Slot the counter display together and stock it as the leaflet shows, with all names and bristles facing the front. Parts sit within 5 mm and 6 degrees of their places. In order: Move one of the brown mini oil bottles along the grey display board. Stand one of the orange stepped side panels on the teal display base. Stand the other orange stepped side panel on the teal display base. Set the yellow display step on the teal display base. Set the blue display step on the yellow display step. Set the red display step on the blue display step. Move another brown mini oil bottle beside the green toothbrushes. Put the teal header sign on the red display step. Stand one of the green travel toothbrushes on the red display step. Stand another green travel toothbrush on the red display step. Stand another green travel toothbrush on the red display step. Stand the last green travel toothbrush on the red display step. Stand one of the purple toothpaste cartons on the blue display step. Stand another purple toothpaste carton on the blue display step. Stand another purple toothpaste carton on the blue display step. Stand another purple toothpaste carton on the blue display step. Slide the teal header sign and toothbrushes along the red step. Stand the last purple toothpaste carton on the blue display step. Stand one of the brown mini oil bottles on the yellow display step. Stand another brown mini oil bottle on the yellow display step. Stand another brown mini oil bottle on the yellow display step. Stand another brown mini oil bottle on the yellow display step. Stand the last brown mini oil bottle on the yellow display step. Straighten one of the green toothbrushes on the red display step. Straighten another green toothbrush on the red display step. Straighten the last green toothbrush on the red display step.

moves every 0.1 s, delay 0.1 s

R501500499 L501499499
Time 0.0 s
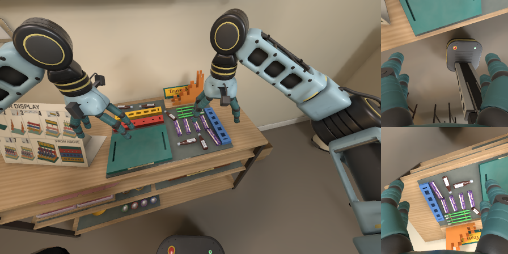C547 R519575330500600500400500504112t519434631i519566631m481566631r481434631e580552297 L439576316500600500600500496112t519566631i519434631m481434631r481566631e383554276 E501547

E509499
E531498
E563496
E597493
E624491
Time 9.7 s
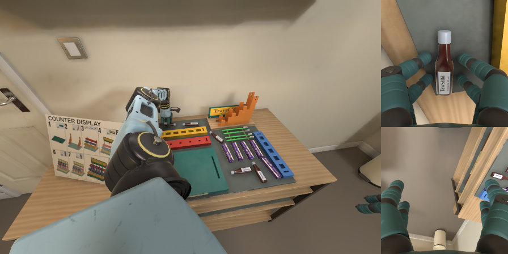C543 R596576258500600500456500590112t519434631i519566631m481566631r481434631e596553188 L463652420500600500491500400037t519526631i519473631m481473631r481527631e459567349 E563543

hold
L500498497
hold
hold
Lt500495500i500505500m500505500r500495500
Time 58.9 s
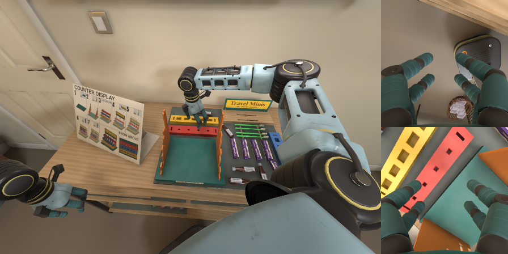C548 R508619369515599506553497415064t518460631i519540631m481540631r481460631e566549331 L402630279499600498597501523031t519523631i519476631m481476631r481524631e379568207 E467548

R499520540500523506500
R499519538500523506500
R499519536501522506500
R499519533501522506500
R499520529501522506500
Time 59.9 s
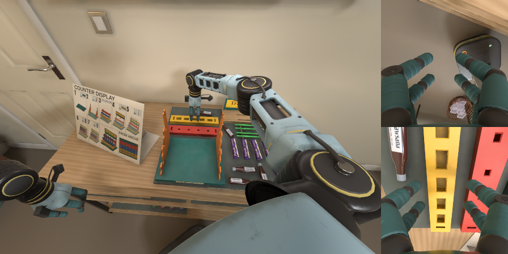C548 R507637396500600499494499400064t518460631i519540631m481540631r481460631e546562333 L402630279499600498597501523031t519523631i519476631m481476631r481524631e379568206 E467548

R500501499501501500500
hold
hold
R500508500
R500517500
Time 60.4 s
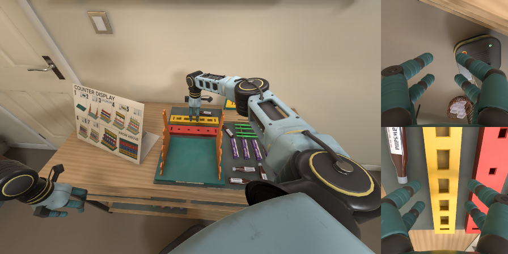C548 R507638397500600500491500400064t518460631i519540631m481540631r481460631e545563333 L402630279499600498597501523031t519523631i519476631m481476631r481524631e379568206 E467548

R499523500
R500522499
R500518499
R501515498501499500500
R501509498
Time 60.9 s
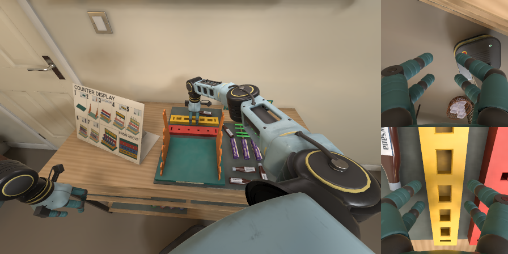C548 R506646398500600500491500400064t518460631i519540631m481540631r481460631e540568332 L402630279499600498597501523031t519523631i519476631m481476631r481524631e379568206 E467548

hold
hold
hold
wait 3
R501498498
hold
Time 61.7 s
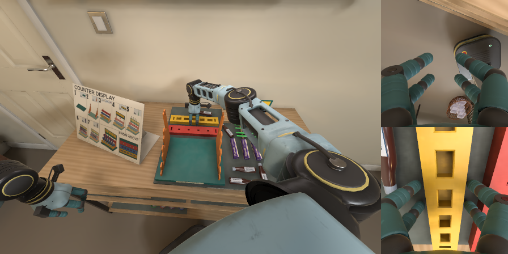C548 R506649398500600501491501400064t518460631i519540631m481540631r481460631e539569332 L402630279499600498597501523031t519523631i519476631m481476631r481524631e379568206 E467548

hold
hold
Rt500506500i500495500m500494500r500506500
Rt500512500i500489500m500488500r500512500
Ri500489500m500489500
Rt500507499i500489498m500489498r500511498
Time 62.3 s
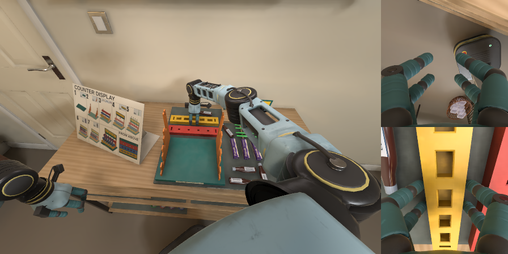C548 R507649398500600501491501400051t518467631i519534632m481534632r481467631e540569332 L402630279499600498597501523031t519523631i519476631m481476631r481524631e379568206 E467548

Rt500515496i500475493m500475493r500524493
Rt500525492i500461485m500461485r500538486
R500497498t500526492i500460484m500460484r500539484
R500489498
R501479498
R503468493e522478505
R505460487e531472505
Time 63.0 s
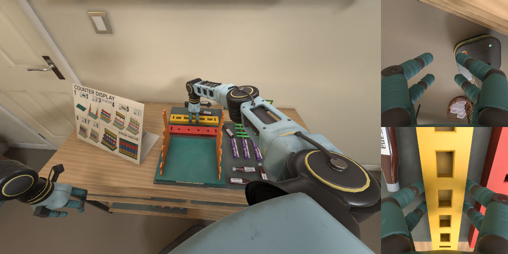C548 R506646397500600501492501400047t518469630i519532631m481532631r481469631e541568332 L402630278499600498597501523031t519523631i519476631m481476631r481524631e379568206 E467548

R507451482e536467503
R508443478
R507438475
R505437473
R503437471
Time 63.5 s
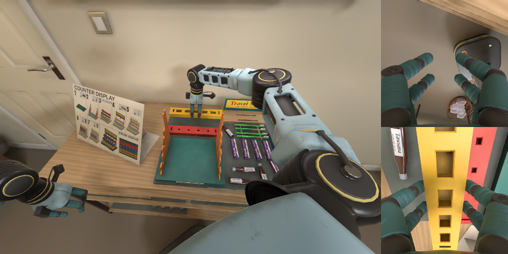C548 R508626391500600502491502400047t518469630i519532631m481532631r481469631e558554333 L402630278499600498597501523031t519523631i519476631m481476631r481524631e379568206 E467548

R502438468
R501440465e520479492
R500442463e517480492
R499445460e515483492
R497447456e513484492
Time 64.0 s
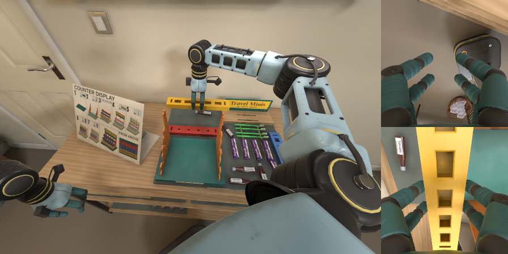C548 R509600377500600502491502400047t518469630i519532631m481532631r481469631e570545329 L402630279499600498597501523031t519523631i519476631m481476631r481524631e379568206 E467548

R496452451
R495458446
R494470441
R493484438
R492504438
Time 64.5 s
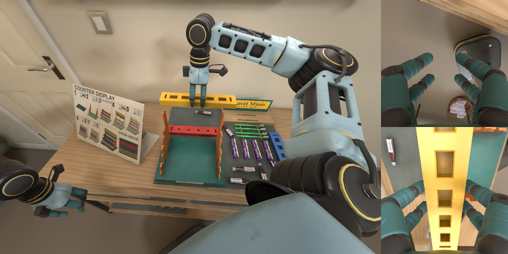C548 R507580357500600502491502400047t518469630i519532631m481532631r481469631e576540325 L402630279499600498597501523031t519523631i519476631m481476631r481524631e379568207 E467548

R492520441
R492536447
R493546454e502508501
R493554461
R494557466
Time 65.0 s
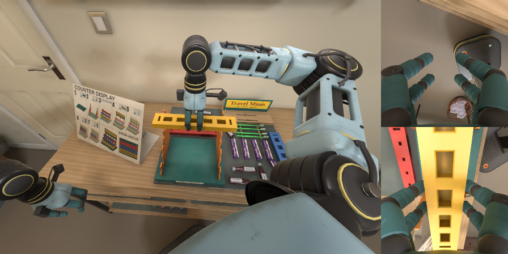C548 R503590333500600502491502400047t518469630i519532631m481532631r481469631e578542325 L402630279499600498597501523031t519523631i519476631m481476631r481524631e379568207 E467548

R494560470
R495560473
R496558475
R496554477500500501500e486514508
R497544481
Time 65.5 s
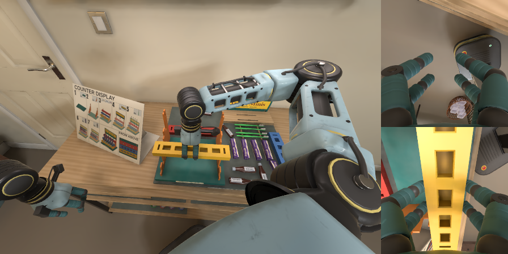C548 R500615321501600501491501400047t518469630i519532631m481532631r481469631e575548327 L402630279499600498597501523031t519523631i519476631m481476631r481524631e379568207 E467548

R498533484
R499519490
hold
hold
hold
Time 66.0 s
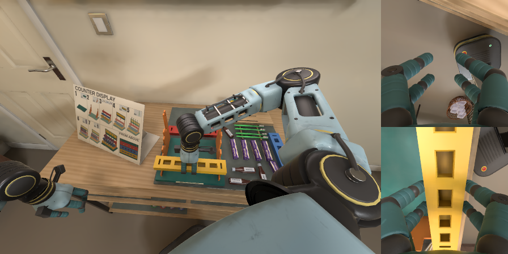C548 R499630315500600501491501400047t518469630i519532631m481532631r481469631e571553329 L402631279499600498597501523031t519523631i519476631m481476631r481524631e379568207 E467548

R501499499
hold
R501500499
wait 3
R501502500499500500500
R502504501498500499500
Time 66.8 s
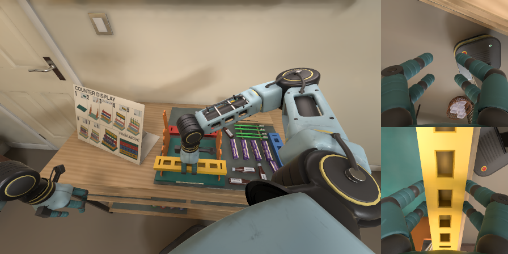C548 R499631315500600501491501400047t518469630i519532631m481532631r481469631e571554329 L402631279499600498597501523031t519523631i519476631m481476631r481524631e379568207 E467548

R502506501
R501507500
R500508499
R500509499
R501510499
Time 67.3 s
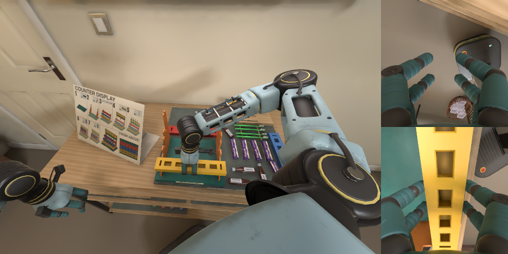C548 R499634316501600499491499400047t518469630i519532631m481532631r481469631e570555330 L402631279499600498597501523031t519523631i519476631m481476631r481524631e379568207 E467548

R501512499
R501513499
R501512499
R501508499
hold
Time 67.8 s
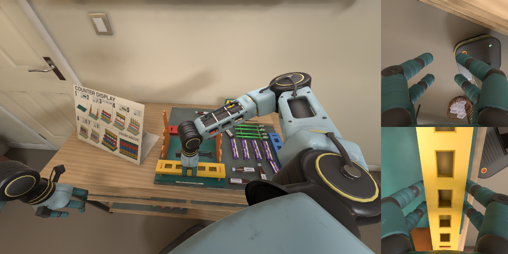C548 R499640315501600499491499400047t518469630i519532631m481532631r481469631e569557330 L402631279499600498597501523031t519523631i519476631m481476631r481524631e379568207 E467548

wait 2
R500500499t500513498i500479495m500478495r500520495
Rt500501500i500501500m500501500r500501500
Rt500498500i500502500m500502500r500498500
Rt500496500i500504500m500504500r500496500
Rt500491500i500508500m500508500r500491500
Rt500490500i500509500m500509500r500490500
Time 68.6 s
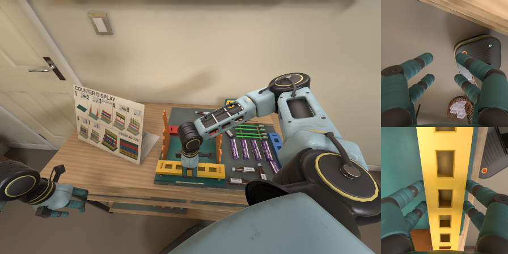C548 R499640316501600499491499400053t518466630i519535631m481535631r481466631e569557330 L402631279499600498597501523031t519523631i519476631m481476631r481524631e379568207 E467548

Rt500493500i500506500m500506500r500493500
Rt500498501i500502500m500502500
hold
hold
R501493500
R500480500
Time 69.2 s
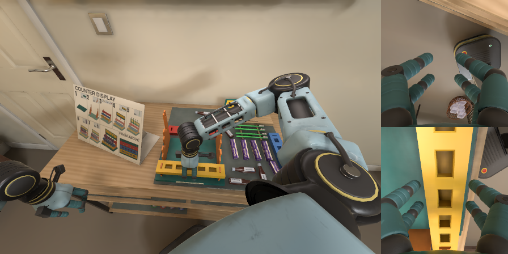C548 R499640316501600499491499400068t518458631i519542631m481542631r481458631e569558330 L402631279499600498597501523031t519523631i519476631m481476631r481524631e379568207 E467548

R500464500
R500452499
R501443499e509478496
R501437499e509476496
R501434499e506475495
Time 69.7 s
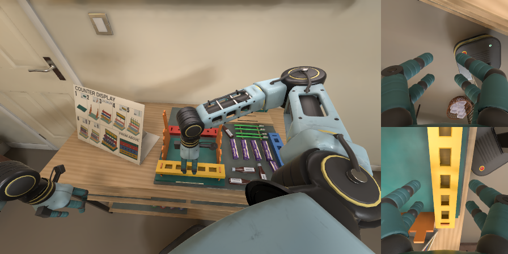C548 R499620316500600500491500400068t518458631i519542631m481542631r481458631e573550328 L402631279499600498597501523031t519523631i519476631m481476631r481524631e379568207 E467548

R501433499
R501434499
R501435499
R500443499
R500455498
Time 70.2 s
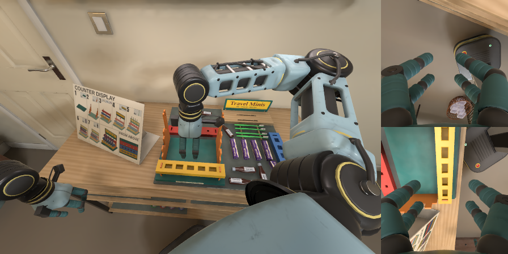C548 R499593316500600500491500400068t518458631i519542631m481542631r481458631e575542327 L402630279499600498597501523031t519523631i519476631m481476631r481524631e379568207 E467548

R500470498
R501484499
hold
hold
hold
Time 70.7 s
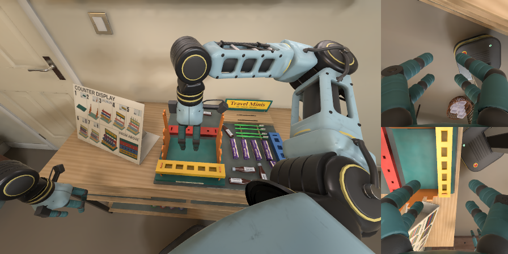C548 R499583316501600499491499400068t518458631i519542631m481542631r481458631e574538326 L402630279499600498597501523031t519523631i519476631m481476631r481524631e379568207 E467548

hold
R501499501500501501500
R505499508499505502500
R511499519498511504500
R520499532497517506500
R532500544496524507500
R547503552495530507500
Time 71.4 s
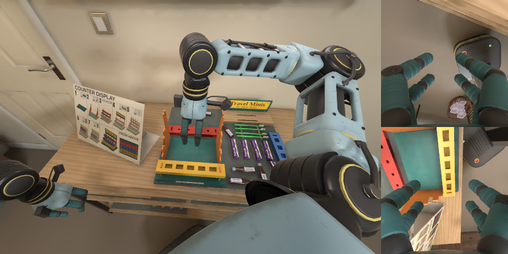C548 R502583321496600497481496402068t518458631i519542631m481542631r481458631e580541324 L402630279499600498597501523031t519523631i519476631m481476631r481524631e379568207 E467548

R565507556495536507500
R585512556496541505500
R605515549497544502500e551522439 Le500499501
R622516537497546499500e547514431
R634514520498546495500e539505426
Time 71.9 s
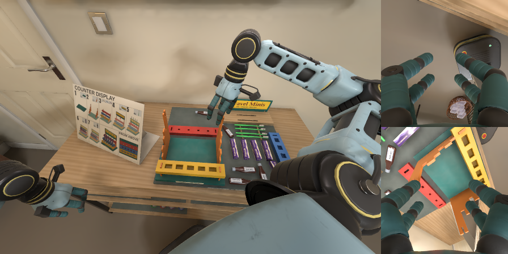C548 R531587344483598495435485426068t518458631i519542631m481542631r481458631e601553305 L402630279499600498597501523031t519523631i519476631m481476631r481524631e379568207 E467548

R638510502498545492500e531499424
R634505484498543490500e522495426
R623500471498539489500e512490431
R605495464499533489500e506488440
R584492464499526490500e501485453
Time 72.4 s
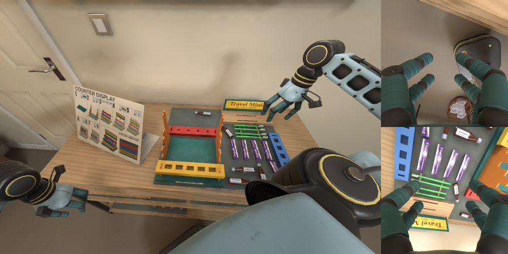C548 R588592345490599500402490482068t518458631i519542631m481542631r481458631e613554273 L401631279499600498597501523031t519523631i519476631m481476631r481524631e379569207 E467548

R560491470499519492500
R535493479499512494500
R516496489
hold
hold
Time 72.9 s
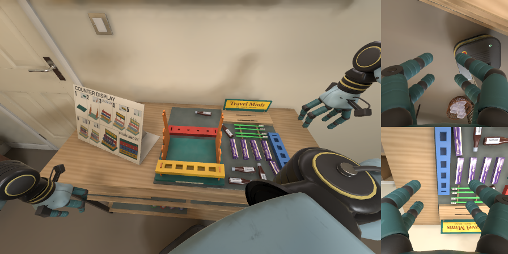C548 R613589334499600500400499509068t518458631i519542631m481542631r481458631e613549259 L401631279499600498597501523031t519523631i519476631m481476631r481524631e379568208 E467548

hold
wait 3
R499499498
hold
hold
hold
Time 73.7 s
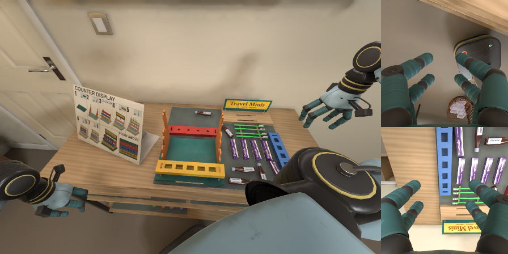C548 R613589333500600500400500509068t518458631i519542631m481542631r481458631e613549258 L401631279499600498597501523031t519523631i519476631m481476631r481524631e379568207 E467548

R499511498i500499500m500499500r500502501
R499524498t500506499i500491499m500491499r500510500
R500539499t500502500i500498500m500498500r500502500
R500548499t500507499i500489499m500489499r500512499
R500555498t500498500i500502500m500502500r500497500
